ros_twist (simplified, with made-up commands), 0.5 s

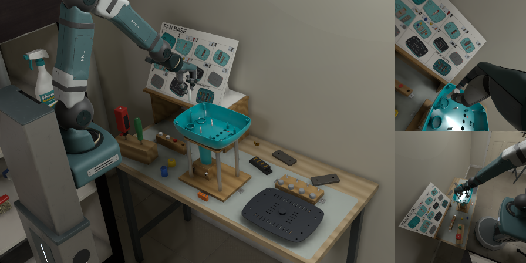R 535 11 370, 5 0 -100, 100 -2 5, 4, tips 15 33 124, 16 60 125, 7 45 63. Base. Camera -513 -1163 1194, 57 62 -54, 70 -71 -7

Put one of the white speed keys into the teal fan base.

twist: {linear: {x: 0.013, y: -0.227, z: -0.024}, angular: {x: 0.00, y: 0.00, z: -0.46}}
gripper: {position: 0.000}
thumb: {thumb_x: 0.000, thumb_y: 0.000, thumb_z: 0.000}
index: {index_x: 0.000, index_y: 0.000, index_z: 0.000}
middle: {middle_x: 0.000, middle_y: 0.000, middle_z: 0.000}
cmd_vel: {linear: {x: 0.000, y: 0.000}, angular: {z: 0.000}}
